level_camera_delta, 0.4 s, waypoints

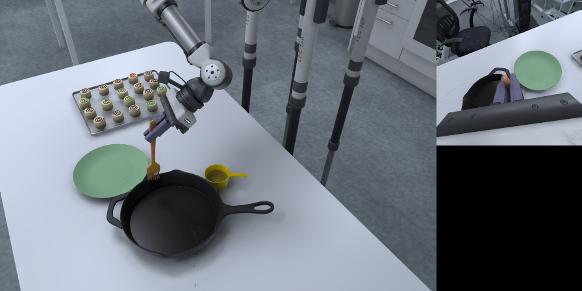R -169 624 708, -74 62 -27, -34 0 94, 6. Base. Camera 1590, 0 68 73, 100 0 0

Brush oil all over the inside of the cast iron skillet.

R589489517500500500494 B500500500
